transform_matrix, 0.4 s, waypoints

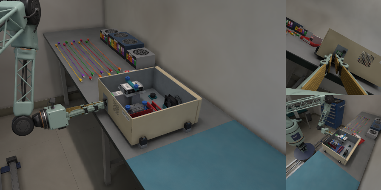R 604 390 845, 100 0 0, 0 -94 35, 13. Base. Camera 283 -554 1512, 44 73 -52, 87 -49 5
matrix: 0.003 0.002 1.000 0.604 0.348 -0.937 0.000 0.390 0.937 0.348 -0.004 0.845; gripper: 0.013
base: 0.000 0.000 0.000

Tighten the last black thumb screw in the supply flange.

matrix: 0.009 -0.002 1.000 0.603 -0.286 -0.958 0.001 0.383 0.958 -0.286 -0.009 0.845; gripper: 0.005
